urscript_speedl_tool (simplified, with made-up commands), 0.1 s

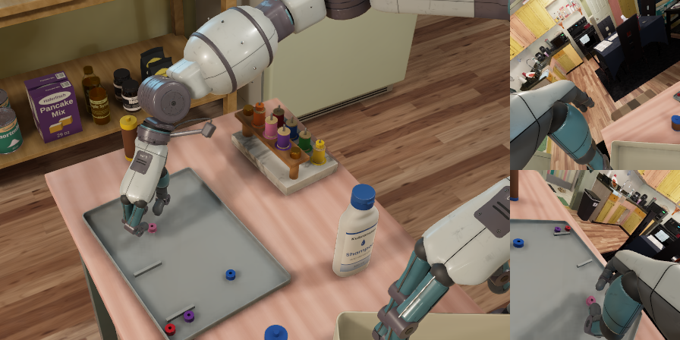R -195 979 899, 0 100 0, -46 0 -89, 16, tips 24 33 133, 26 83 135, 9 54 93. L 204 555 396, 0 100 0, 88 0 47, 119, tips 22 14 152, 30 -130 154, 6 -130 154. Base. Camera 1886, 1 68 73, 100 -2 0

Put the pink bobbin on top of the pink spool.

right: speedl(in_tool([-0.006, 0.000, 0.075, 0.00, 0.00, 0.00]), a=5)
right: rq_move(221)
right: set_thumb([0.000, 0.000, 0.000])
right: set_index([0.000, 0.000, 0.000])
right: set_middle([0.000, 0.000, 0.000])
left: speedl(in_tool([0.000, 0.000, 0.000, 0.00, 0.00, 0.00]), a=5)
left: rq_move(0)
left: set_thumb([0.000, 0.000, 0.000])
left: set_index([0.000, 0.000, 0.000])
left: set_middle([0.000, 0.000, 0.000])
set_base([0.000, 0.000, 0.00])
